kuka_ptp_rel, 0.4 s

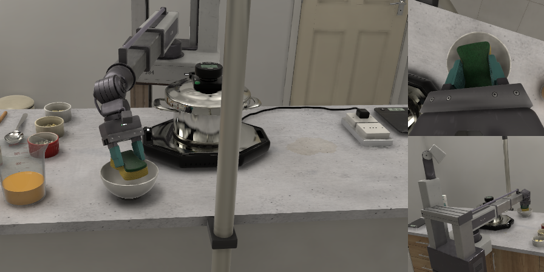R joints 3 172 167 23 -66 -46, 866 17 103, 43 33 -84, 61 -80 0, 48. Torso joints 687. Base. Camera 1983 244 703, -91 -3 -42, -5 100 4

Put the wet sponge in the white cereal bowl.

PTP_REL {A1 -0.06, A2 0.3, A3 0.2, A4 -0.31, A5 -0.23, A6 0.19}
GRIP(46.6)
SET_torso({t1 -38.9})
